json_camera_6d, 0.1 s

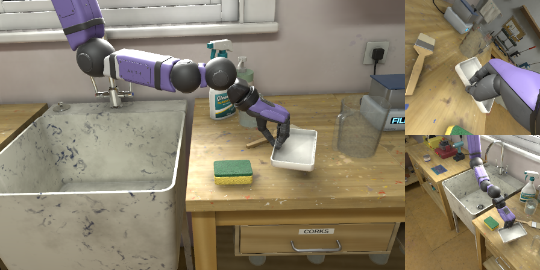R 187 17 827, 17 89 42, 99 -16 -6, 0, tips 19 46 122, 23 59 122, 5 52 125, -12 48 118, -27 49 106. Base. Camera 488, -4 -88 -47
{"arm": {"position": [0.187, 0.017, 0.827], "rotation": [-0.015, -0.427, 0.904, 0.986, -0.159, -0.058], "gripper": 0.000, "thumb": [0.019, 0.046, 0.122], "index": [0.023, 0.059, 0.122], "middle": [0.005, 0.052, 0.125], "ring": [-0.012, 0.048, 0.118], "little": [-0.027, 0.049, 0.106]}, "base": [0.000, 0.000, 0.000]}

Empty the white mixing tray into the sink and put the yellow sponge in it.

{"arm": {"position": [0.187, 0.045, 0.825], "rotation": [-0.031, -0.428, 0.903, 0.985, -0.165, -0.044], "gripper": 0.000, "thumb": [0.023, 0.084, 0.095], "index": [0.019, 0.035, 0.113], "middle": [0.005, 0.034, 0.115], "ring": [-0.012, 0.046, 0.117], "little": [-0.027, 0.049, 0.106]}, "base": [0.000, 0.000, 0.000]}
